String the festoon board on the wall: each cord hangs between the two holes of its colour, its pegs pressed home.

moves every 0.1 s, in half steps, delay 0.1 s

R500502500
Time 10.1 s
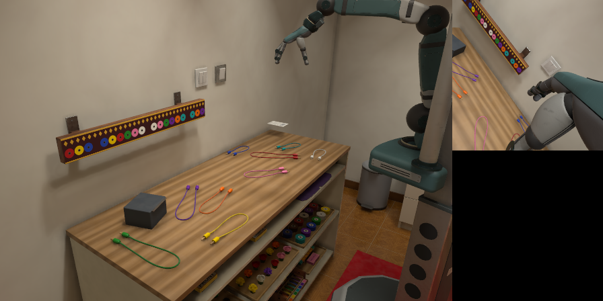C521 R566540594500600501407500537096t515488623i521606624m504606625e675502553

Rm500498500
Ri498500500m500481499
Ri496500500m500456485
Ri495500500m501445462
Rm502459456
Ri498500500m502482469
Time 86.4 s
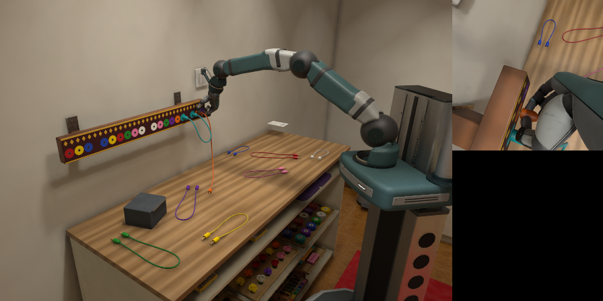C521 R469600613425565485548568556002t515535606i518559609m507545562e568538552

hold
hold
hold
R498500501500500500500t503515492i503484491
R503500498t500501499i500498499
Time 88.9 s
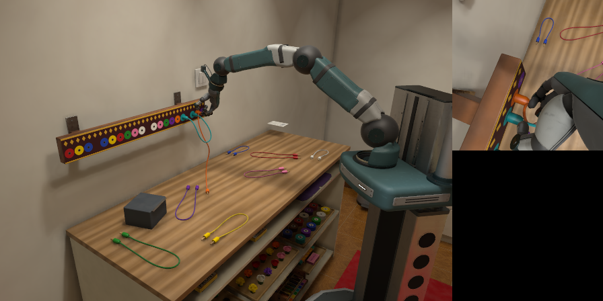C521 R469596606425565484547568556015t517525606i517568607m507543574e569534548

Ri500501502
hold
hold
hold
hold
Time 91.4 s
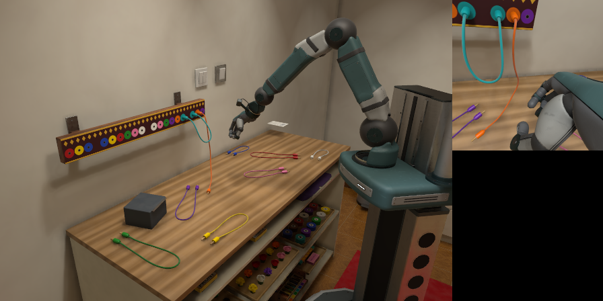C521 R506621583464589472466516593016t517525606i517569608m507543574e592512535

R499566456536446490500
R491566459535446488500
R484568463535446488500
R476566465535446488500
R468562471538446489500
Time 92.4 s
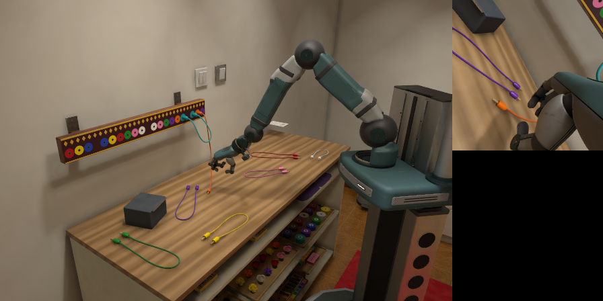C521 R491654570494597525401491514016t517525606i517569608m507543574e566531538

R430564505535456488500
R440568506530464491500
R462564502518478496500
R484548501508490498500
R496524500
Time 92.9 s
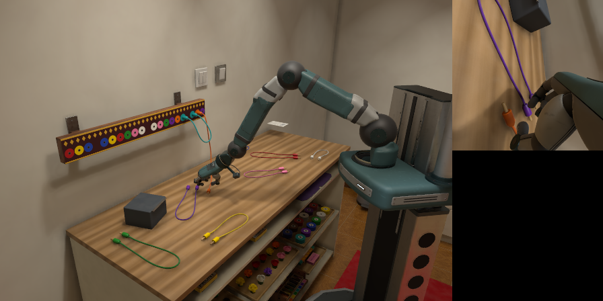C521 R479669572493590543401498486016t517525606i517569608m507543574e556546539

hold
hold
R502504511494508501500
R505506523488516500500
R507506531487520501500
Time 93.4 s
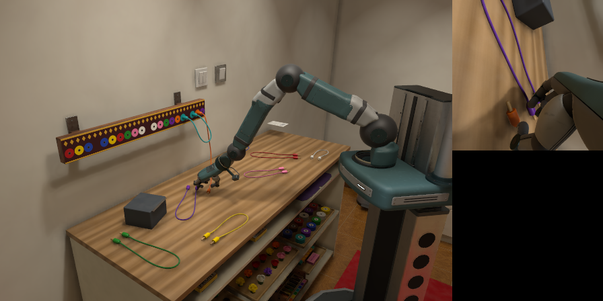C521 R479671573494591541401498489016t517525606i517569608m507543574e555548540

R507504531487520501500
R507504531486520499500
R507506531486520499500
R507508531487520501500
R507508531487520501500
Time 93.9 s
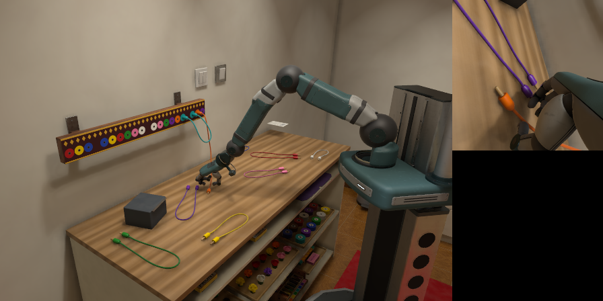C521 R481672582501596528401498510016t517525606i517569608m507543574e556550545

R509514525488518500500
R505520516490514499500
R500520493494506501500
R497516469498498501500
R496510460500494500500
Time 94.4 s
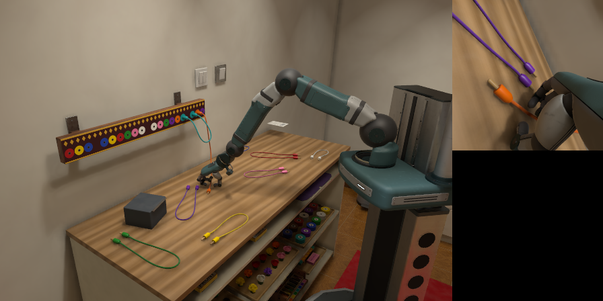C521 R482676583503598521402498520016t517525606i517569608m507543574e556553547

R496504463500494500500
R496502467500494500500
R498502471500494500500
R497502472500494500500
R496502474
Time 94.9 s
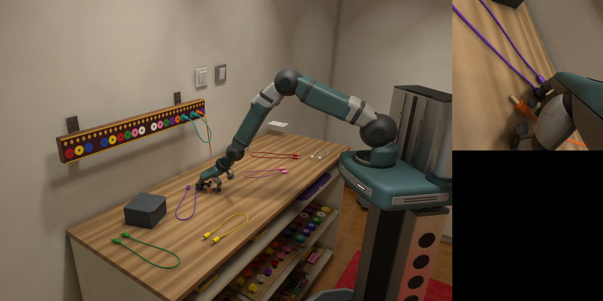C521 R481676574502598521401498515016t517525606i517569608m507543574e554552543

R498502485500498500500
hold
hold
R499500498t501504500i501495500
hold
Rt501504500i501495500
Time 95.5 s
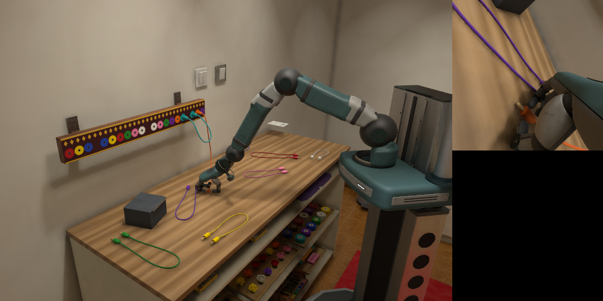C521 R480676571501598521401498513012t517527607i518565608m507543574e554551542

Ri500495500
Rt500502500i500495500
Rt500502500i501495500
Rt500503500i501495500
R500502500498502501500i500499500
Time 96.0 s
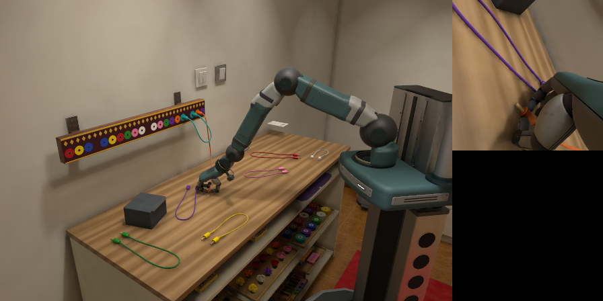C521 R480676571501598521401498513005t518531607i518559608m507543574e554551542

R500502500491510501500t500501499i500498499
R500504500483522503500i500498498m500500497
R501504502475534506500t500503499i500496498
R501504502470542509500m500500497
R501504502468546513500m500500497
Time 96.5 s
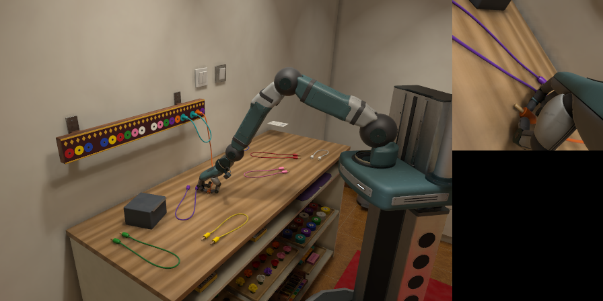C521 R480676571500600503407499536004t518532607i518558608m507543571e554552543

R501504502468548517500
R503504501470548521500
R503506501470546523500m500501498
R503506501472546527500
R502506499471544529500
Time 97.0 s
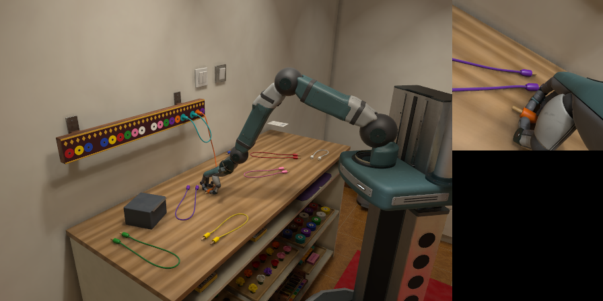C521 R480676570479596481428498570004t517532607i518559608m507544568e554552544

R502506499473540533500
R502508499477536535500
R502508499480528533500
R502506499486520527500
R502506499493512516500
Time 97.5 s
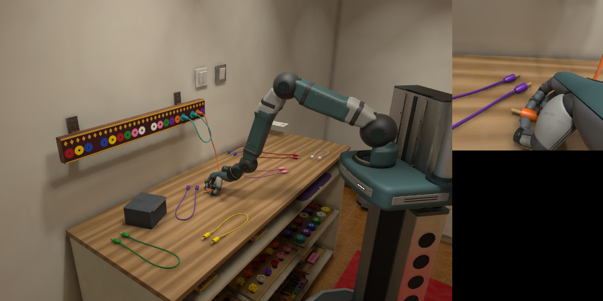C521 R479676570446580474455499589004t518533607i518559608m507544567e553555545

R500506500
R500506500500500500500
hold
hold
R500476500t500503498i501495498
R500442500t501506497i502491496
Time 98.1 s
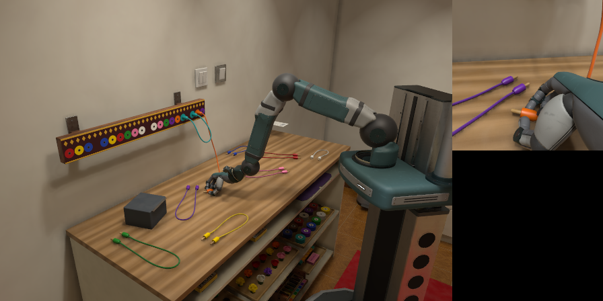C521 R479676570441576474458499591004t518533607i518559608m507544567e553557545

R504406495502498496500t501510495i502488494m500500499
R512382488503494493500m500500497
R517368485505492490500t501511495
R520364483507490489500m500501497
R519362481505490490500
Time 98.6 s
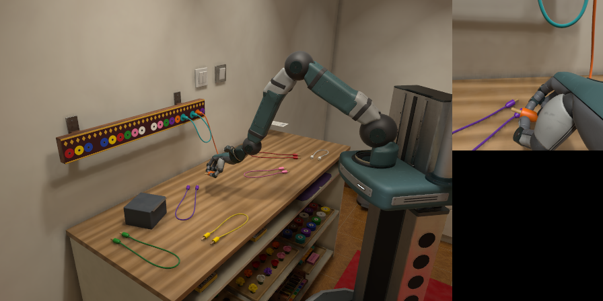C521 R482651568445579474455499589003t518533606i518558608m507544565e564535540

R519364481503492489500
R524368478492502495500
R529376475479516501500
R531404474465530505500
R524432478456540506500
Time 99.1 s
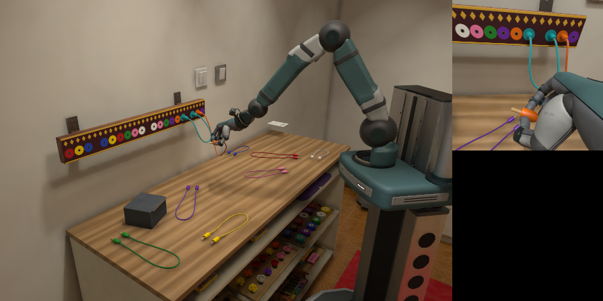C521 R488615563449581470456505589003t518533607i518558608m507545563e588512528

R500442496453544503500
R471436513452548502500
R448434530452550499500
R433442539454550498500
R426460543458550497500
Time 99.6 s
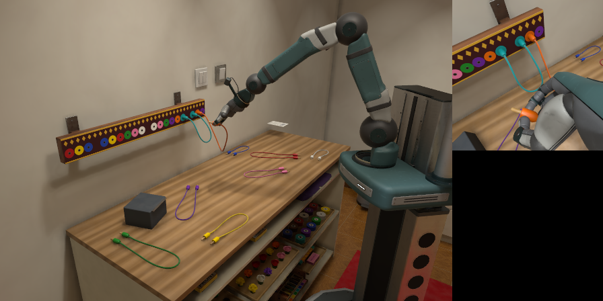C521 R485596563432564464493543590003t518533607i518558608m507545563e595508525

R427482542460552499500
R434508538461556501500
R440528537462556500500
R435542543469548500500
R431548547478540502500
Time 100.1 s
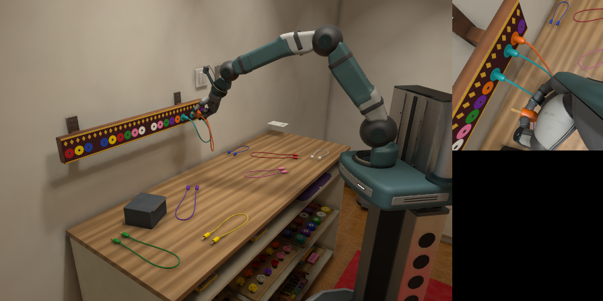C521 R466592574418554479533573560003t518533607i518558608m507545563e579518532

R439540542487526501500
R456524532
R478508518499504503500
hold
hold
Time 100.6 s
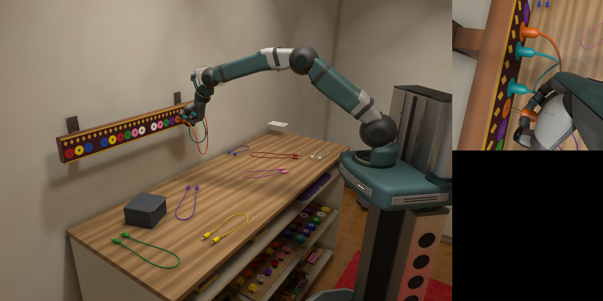C521 R452600584415552490543579544003t518533607i518558608m507545563e565533538

hold
hold
hold
R501502502502494496500
R501502502502490492500
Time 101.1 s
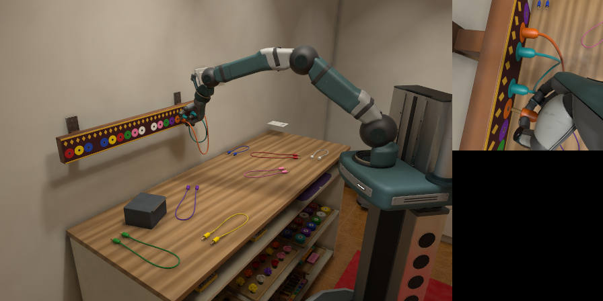C521 R452600584415551490543579544003t518533607i518558608m507545563e565533538

R498502501502490492500
R498502501502488492500
R498502501502488492500
R499502503502490492500
R498502504501494494500
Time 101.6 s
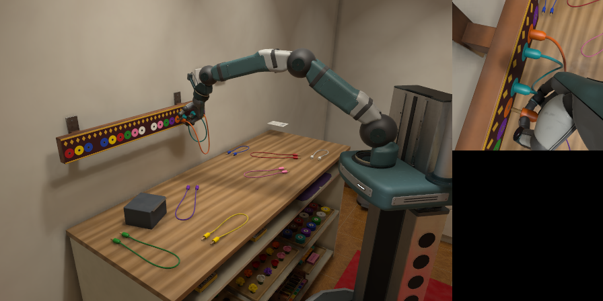C521 R452600584420558483544575550003t518533607i518558608m507545563e563536540

R496502505
R493502504
R493502504
hold
R499500503
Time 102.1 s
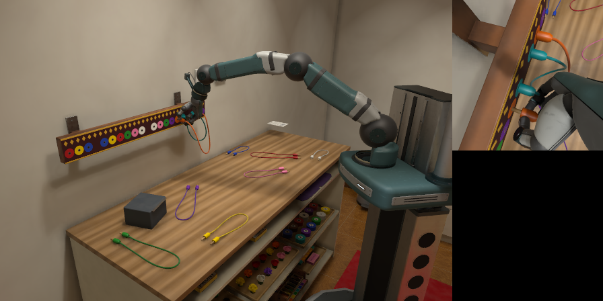C521 R451600585422560482544574551003t518533606i518558608m507545563e561539541

hold
hold
Ri503488494
hold
Rt500512494i501487493
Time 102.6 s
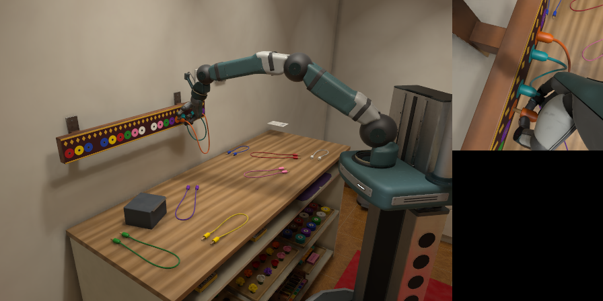C521 R451600586422560482544574551003t518533607i520558608m507545563e561539541

Rt502519489i499481487m500500501
Rt503525483i498476481
Rt504525483i500475481
Ri505474480m500500499
R500500504
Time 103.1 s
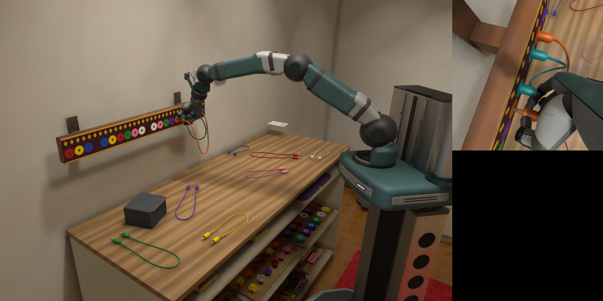C521 R451600585422560482544574551002t516534606i519558608m507545564e561539541

R497498507t505525483
R493500507
R491500508
R493500507
R491500508
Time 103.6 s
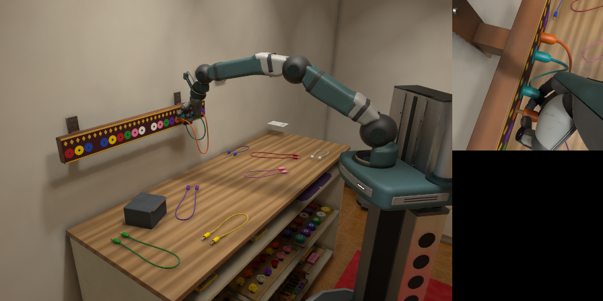C521 R450600587422560482545573551002t516535606i518558608m507545563e560541542

R490500506
R491500505500500500500
hold
hold
hold
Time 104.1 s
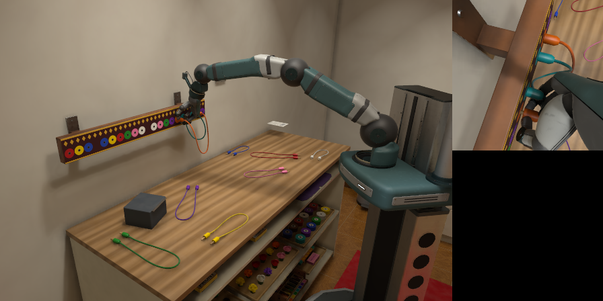C521 R449600587422560482545574551002t515535606i518558608m507545563e559544542

R495500503
hold
Rt506523485i506476482m500500501
R498500501t504512493i503487491m500499504
R500502500t503498499i500503498m500499508
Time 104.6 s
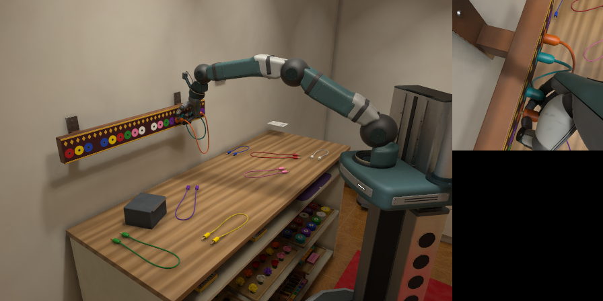C521 R449600588422560482545574550002t515535606i518558608m507545563e559544542

Rt502491500i499510499m499501508
R505502497t501490501i499511500m499501506
R516502488t500491501i499509500m499500504
R524500478500498500500t500497501i499506500m500500504
R528498473i499502500m500499503
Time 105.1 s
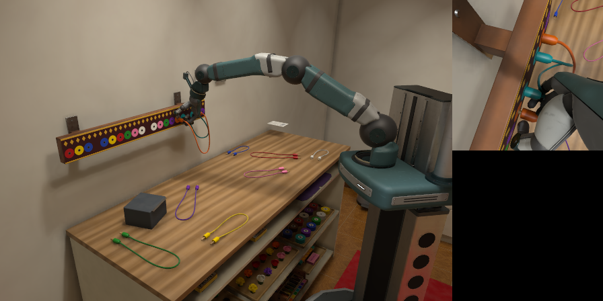C521 R450600587422560482545574551017t517525606i517570608m506545572e560540541

R520494476500496500500t500501500i500498500m500499501
R506488480
R495486484499498498500i500497500
R493486488499498498500
R492490495i500499500
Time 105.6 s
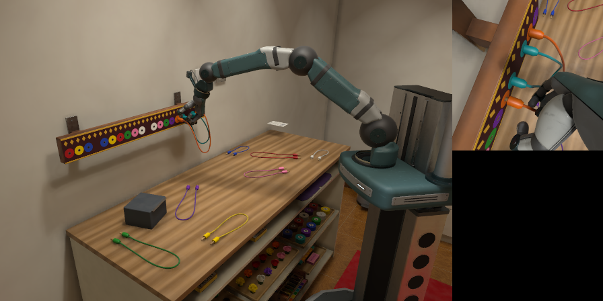C521 R454597581422560480543574552017t517525606i517570608m506543574e564534538

R488496503i500499500
R485500509
R482502513i500498500
R481502514501500502500i500497500
R477502516
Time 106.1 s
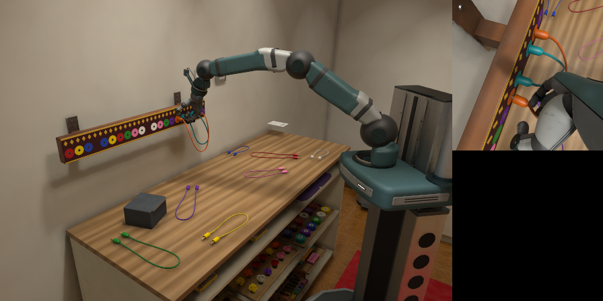C521 R452596581423561480544573552017t517525606i517570608m506543574e562537539

R475502517i501496500
hold
R477504516502498503500i501495500
R477502516
Ri501494501
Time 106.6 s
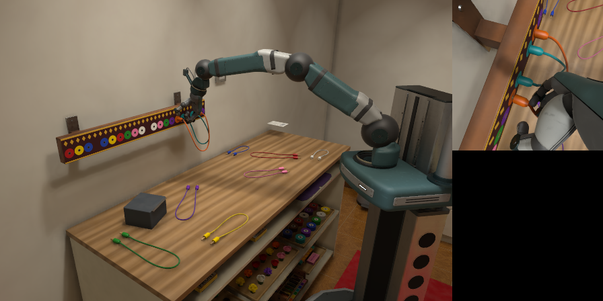C521 R451596581423561480545573551017t517525606i517571607m506543574e560539540

hold
R482502509i501494501
hold
Ri501494500
Ri501494500
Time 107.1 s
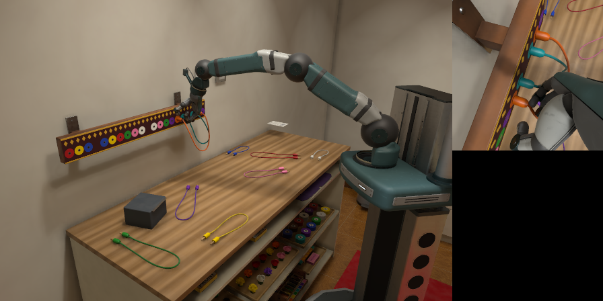C521 R451596582423561481545573551017t517525606i517570608m506543574e560539540

Ri501493500
hold
hold
hold
hold
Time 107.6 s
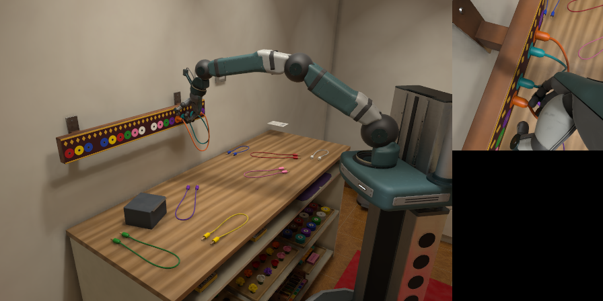C521 R451596582423561481545573551016t517525606i517570608m506543574e560539540

Ri501493499
hold
R487500506i501492499
R508498498
R532494494
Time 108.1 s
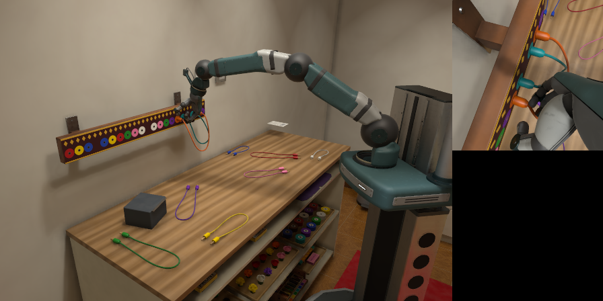C521 R451596582423561481545574551016t517525606i517569608m506543574e561539540

R553482502503500501500
R569472509504498500500
R579472506512482500500i500504500
R583478494521462499500i499506500
R571490482528450497500
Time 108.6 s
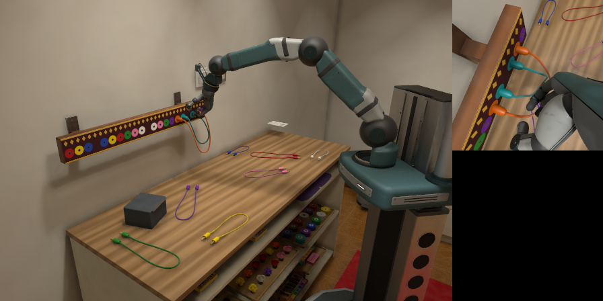C521 R465591583423560479541571557013t517525606i518563607m506543574e574524536

R555504475530444496500
R544514475532442494500
R541516475532442495500
R543516474534444493500
R542518472534444493500
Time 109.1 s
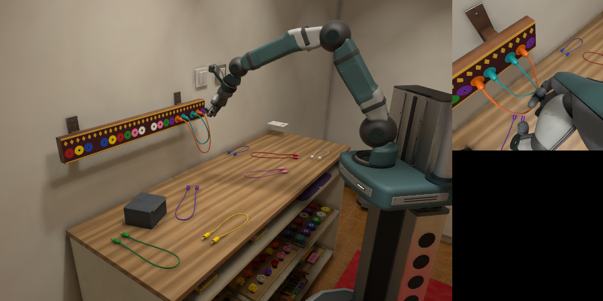C521 R481591576440571463506550586016t517525606i517568607m506543574e588513531

R540520473535444492500
R540524473535444492500
R536528475535446492500
R532532476537446491500
R529538478537446491500
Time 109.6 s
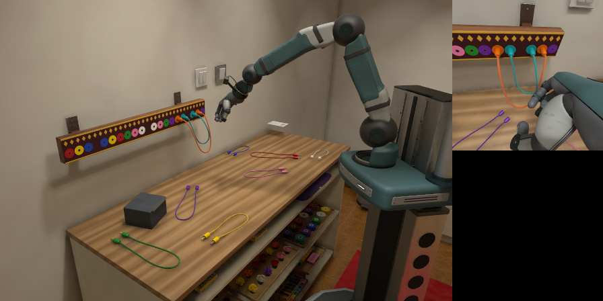C521 R493597569465587465462521590016t517525606i517568607m506543574e596509527

R525544480538446489500
R517548482538448489500
R510552487538448489500
R506558491539448488500
R501560494539448488500
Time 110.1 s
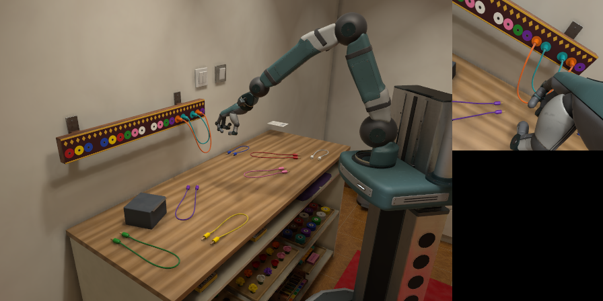C521 R499609565486598486423498564016t517525606i517568607m506543574e596508526

R496562498539448488500
R492564502538450486500
R490568506538450486500
R491568505537454487500
R504562502529464489500
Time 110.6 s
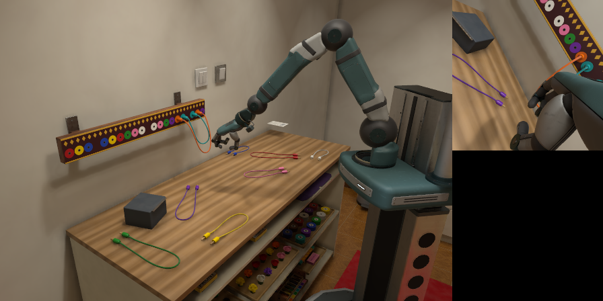C521 R499626567498598519402494520016t517525606i517568607m506543574e586514529

R512550500519476493500
R509528499510488496500
R503510501
hold
R500502500500500500500
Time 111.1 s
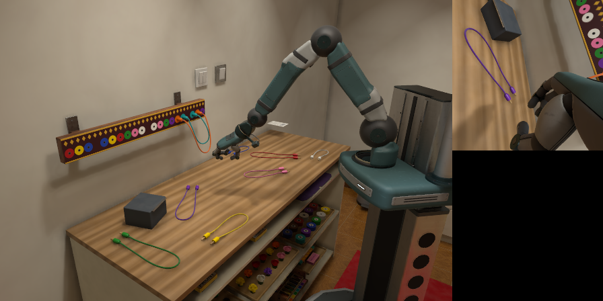C521 R500636568498594534400499499016t517525606i517568607m506543574e580518532

R500500500
R500490500e503486498
R500474500e502470499
R500460500e503456498
R500450500e507450496
R500450500e508450498
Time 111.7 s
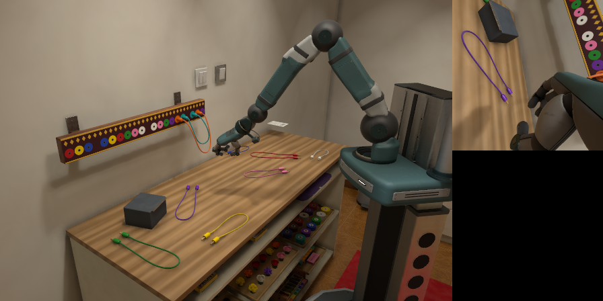C521 R500630568498594534400499499016t517525606i517568607m506543574e580512531

R500456500e503454498
R500462500e502456499
R500460500e502456499
R500466500e498458501
R500480500e495468503
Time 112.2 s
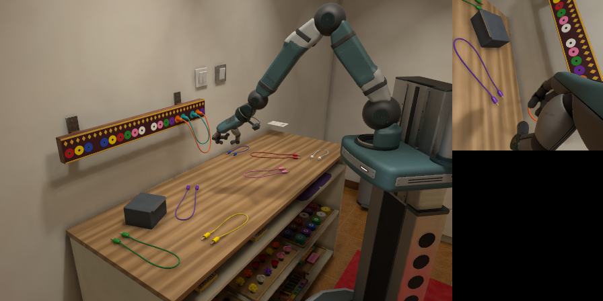C521 R500617568498594534400499499016t517525606i517568607m506543574e581500531

hold
hold
hold
hold
hold
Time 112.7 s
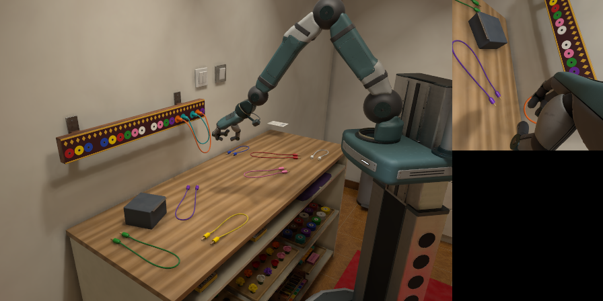C521 R500615568498594534400499499016t517525606i517568607m506543574e580496532

R498528497503498501500
R492558491504494502500
R481590484507490503500
R470610481509486504500
R463622483511484503500
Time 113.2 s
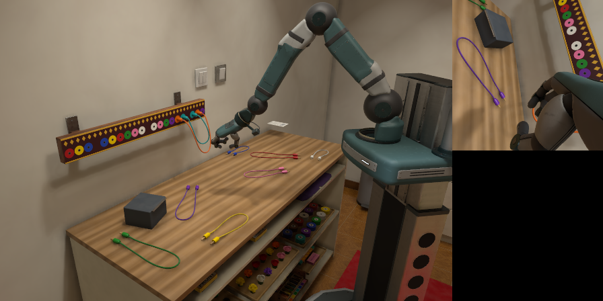C521 R498626566496593537400497495016t517525606i517569607m506543574e573503534

R461628486512486504500
R461630494510488505500
R457626503509492506500
R440602525502500503500
R422570545494508501500
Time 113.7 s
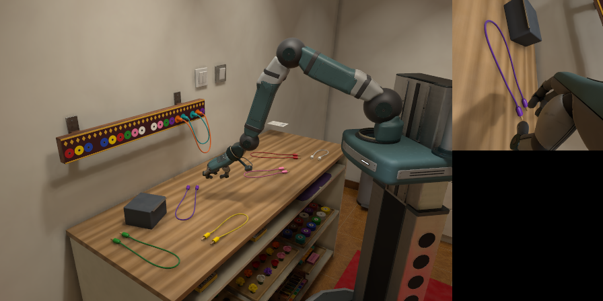C521 R487658565488589544402495483016t517525606i517569607m506543574e552530539

R416528561486516497500
R420498565481520493500
R443504549487516494500
R471526525493508497500
R489526509497504499500
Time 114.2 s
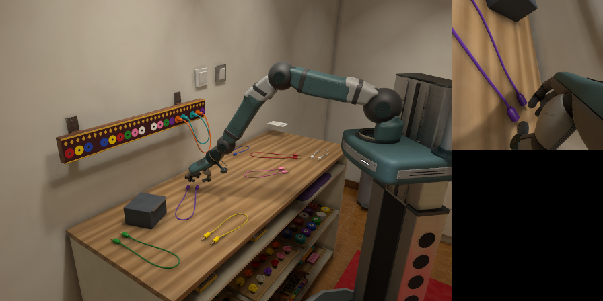C521 R468667579497593535400498496016t517525606i517569607m506543574e548548544

hold
hold
hold
R501506516497504499500t500502500i500499500
R499512533496510500500t501507498i501494498m500500499
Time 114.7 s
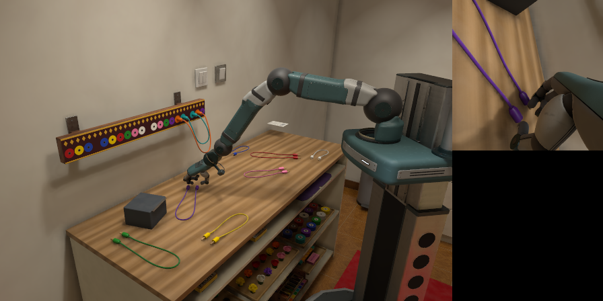C521 R467670580498594534400498498016t517525606i517569607m506543574e548552545

R501518539496510500500t500503500i500497500m501500500
R501522532496508500500t501509497i502492497m500500498
R501522506t500499501i500501501m500500501
R499520484500498500500t500504498i501494498m500500499
R500512474500496500500t500496502i499503502m500500501
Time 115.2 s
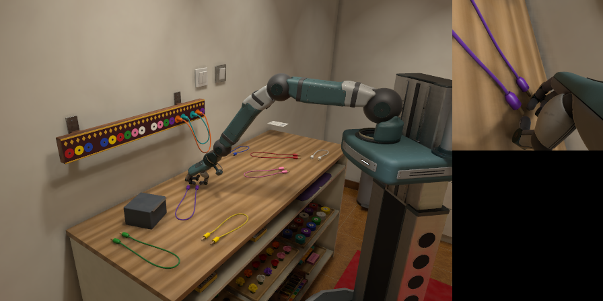C521 R467675586501595531400499506005t518532605i519562606m506543573e548558548

R500506474500496500500
R499502475500496500500
R500502477
R501502486500498500500
hold
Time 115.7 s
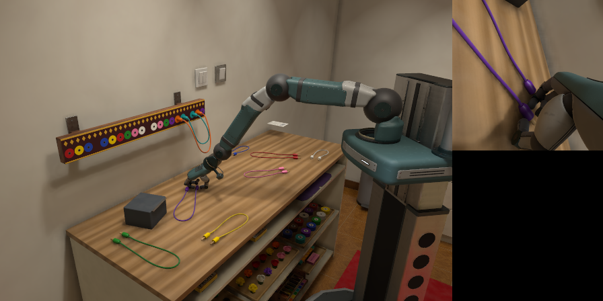C521 R467676580500595531400499502010t518529607i518565608m506543574e547557545

hold
hold
hold
hold
Rt500505500i501495500
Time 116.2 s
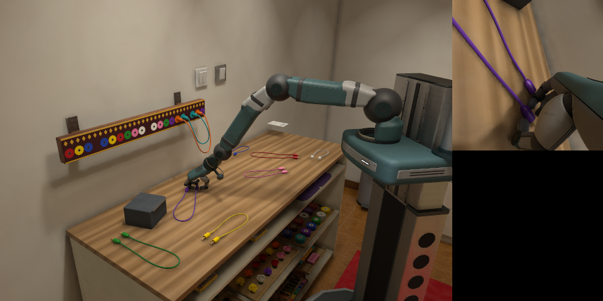C521 R467676579499595531400499502010t518529607i518565608m506543574e547557545

hold
Ri500495500
hold
Rt500500498i500497498
Rt500504496i501494496m500500497
